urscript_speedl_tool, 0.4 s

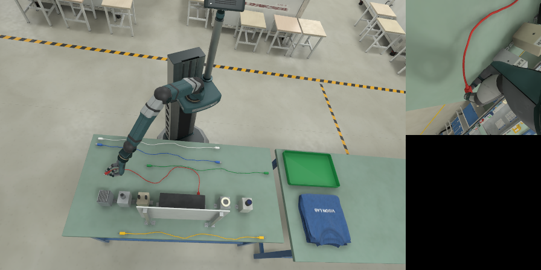R -396 1347 484, -89 40 -21, 43 63 -65, 3, tips 15 33 124, 16 57 125, 6 45 62. Base. Camera 2248, 12 85 51, 99 -14 0

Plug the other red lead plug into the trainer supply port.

speedl(in_tool([-0.006, 0.025, -0.013, -0.10, -0.51, -0.86]), a=5)
rq_move(255)
set_thumb([0.000, 0.000, 0.000])
set_index([0.000, 0.000, 0.000])
set_middle([0.000, 0.000, 0.000])
set_base([0.000, 0.000, 0.000])
